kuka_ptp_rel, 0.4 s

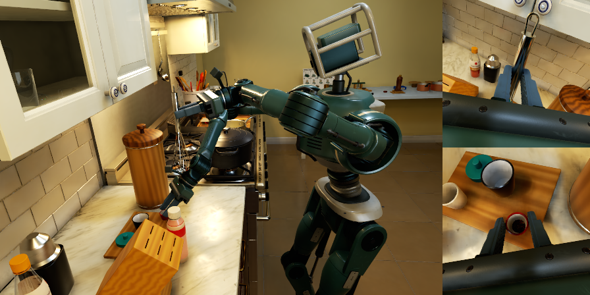R joints 95 10 -124 75 -130 37 83, 652 -12 960, 69 19 -70, 26 -97 0, 36. L joints 121 26 -97 110 -141 90 -87, 562 85 1342, 97 15 -18, 16 -99 2, 16. Torso joints 464. Base. Camera 549 923 1565, -11 -92 -38, -99 15 -6

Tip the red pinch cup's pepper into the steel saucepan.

R: PTP_REL {A1 3.96, A2 2.03, A3 1.08, A4 3.67, A5 3.89, A6 0.58, A7 -3.81}
R: GRIP(31.4)
L: PTP_REL {A1 0.02, A2 -0.03, A3 0.01, A4 0.03, A5 0.01, A6 0.05, A7 0.02}
L: GRIP(8.7)
